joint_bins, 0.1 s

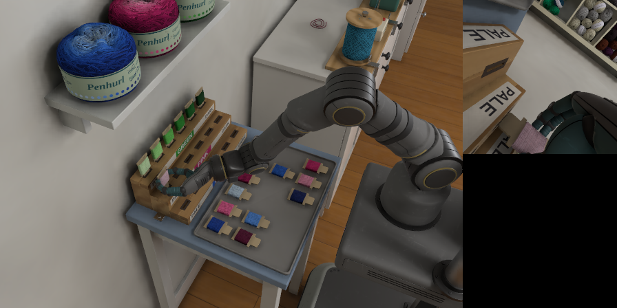R joints -27 43 -17 111 -28 -62 -60, 605 188 109, 98 2 -18, -2 100 0, 30, tips 13 18 104, 18 60 105, 3 61 105. Torso joints 541. Base. Camera 184 726 922, 28 -61 -74, -91 -42 0

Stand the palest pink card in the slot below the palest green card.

128 128 128 128 128 127 128 48 128 128 128 128 128 128 128 128 128 128 128 128 128
